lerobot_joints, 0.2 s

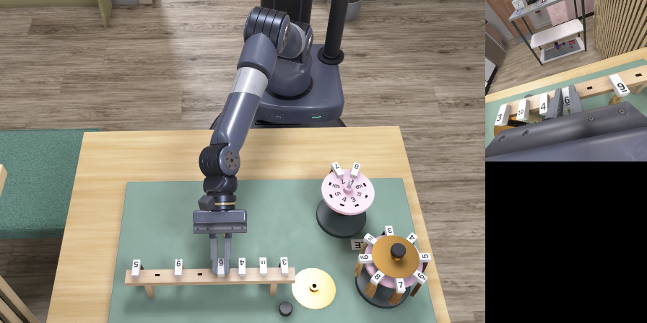R joints 20 52 50 37 28 135, 805 -199 109, 84 0 -55, 0 -100 0, 14. Torso joints 268. Base. Camera 1304 -160 1144, -60 1 -80, 1 100 0
{"j1.pos": 19.7, "j2.pos": 52.2, "j3.pos": 49.5, "j4.pos": 37.3, "j5.pos": 28.2, "j6.pos": 135.0, "grip.pos": 13, "t1.pos": 268.1, "forward.pos": 0.0, "left.pos": 0.0, "turn_left.pos": 0.0}

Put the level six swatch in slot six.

{"j1.pos": 19.9, "j2.pos": 50.6, "j3.pos": 49.6, "j4.pos": 36.0, "j5.pos": 29.4, "j6.pos": 136.4, "grip.pos": 8, "t1.pos": 268.2, "forward.pos": -0.1, "left.pos": 0.1, "turn_left.pos": 0.0}
